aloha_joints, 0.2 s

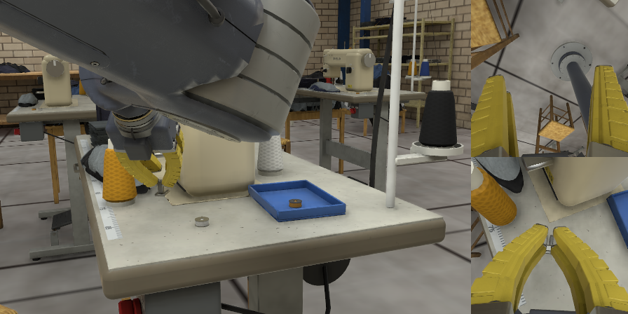R joints 65 8 -80 74 55 -67 64, 766 97 900, 60 30 -74, 45 -89 0, 5. L joints 103 50 -93 123 -115 111 -143, 473 234 1120, 0 0 -100, 0 -100 0, 110. Camera 177 -462 1094, 80 56 -20, 57 -82 -2
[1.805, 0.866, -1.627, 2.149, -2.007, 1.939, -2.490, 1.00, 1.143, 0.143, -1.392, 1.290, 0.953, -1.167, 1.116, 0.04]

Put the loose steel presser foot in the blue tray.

[1.805, 0.866, -1.626, 2.149, -2.007, 1.940, -2.490, 1.00, 1.149, 0.152, -1.387, 1.263, 0.967, -1.138, 1.074, 0.00]
